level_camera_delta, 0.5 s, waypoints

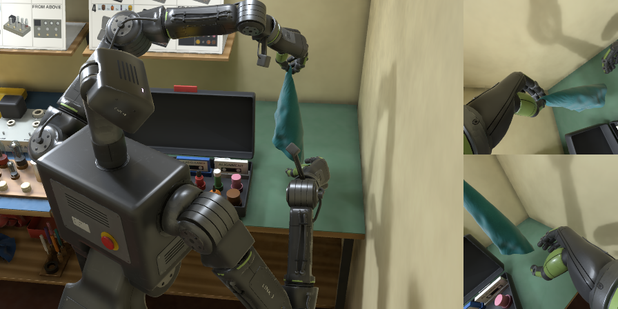R 141 973 1131, -38 53 75, 89 0 45, 45, tips 15 17 124, 21 77 125, 4 77 125, -13 77 122, -28 79 110. L 118 747 1257, -4 90 44, -100 -1 -8, 0, tips 15 -45 121, 22 -56 125, 4 -54 123, -12 -52 122, -28 -54 109. Base. Camera 1953, -2 63 77, 100 4 0

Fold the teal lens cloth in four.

R500500500500500500499t500500500i500500500m500500500r500500500l500500500 L504506502534497505500t502488495i499509497m500502499 B500500500
